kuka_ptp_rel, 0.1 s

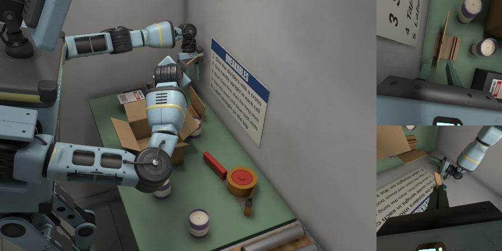R joints 85 10 -65 95 -118 47 -126, 508 165 1156, 33 85 -42, -56 53 63, 2. L joints 87 34 -54 27 -99 89 -93, 617 435 950, 7 -34 -94, -99 -15 -1, 35. Torso joints 490. Base. Camera 306 -920 1794, 16 76 -63, 98 -21 1

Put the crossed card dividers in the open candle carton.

R: PTP_REL {A1 1.02, A2 0.82, A3 -1.28, A4 1.52, A5 -1.92, A6 -0.84, A7 -3.52}
R: GRIP(0.3)
L: PTP_REL {A1 -0.02, A2 0.03, A3 0.01, A4 0.05, A5 0.01, A6 0.00, A7 0.01}
